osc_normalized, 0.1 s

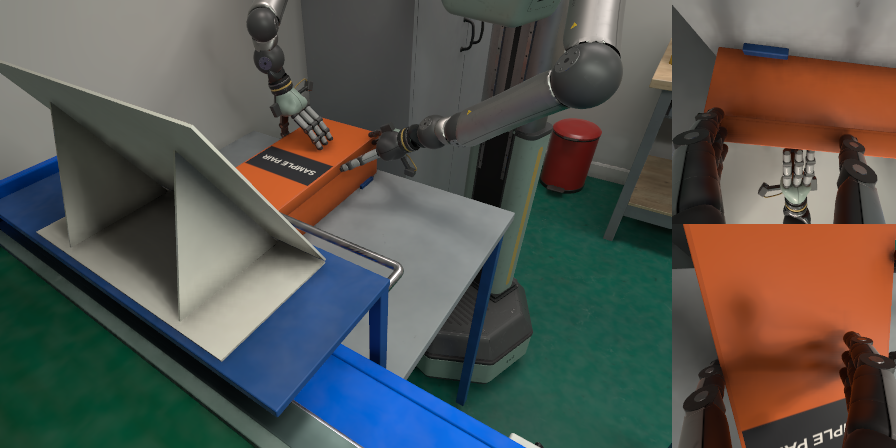R 496 -225 134, -23 17 -96, -27 93 23, 126, tips 0 -75 145, 23 74 147, 0 75 146, -23 74 147. L 410 -75 119, 27 -83 -50, 94 33 -4, 126, tips 0 75 146, 23 -74 147, 0 -73 147, -23 -74 146. Base. Camera 1047 778 711, -42 -67 -61, -82 57 -5

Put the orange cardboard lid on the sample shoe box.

[0.000, 0.000, -0.010, 0.000, 0.000, 0.000, -0.85, 0.000, 0.000, 0.000, 0.000, 0.000, 0.000, 0.000, 0.000, 0.000, 0.000, 0.000, 0.000, -0.002, -0.002, -0.010, 0.000, 0.000, 0.000, -1.00, 0.000, 0.000, 0.000, 0.000, 0.000, 0.000, 0.000, 0.000, 0.000, 0.000, 0.000, 0.000, 0.000, 0.000, 0.000]
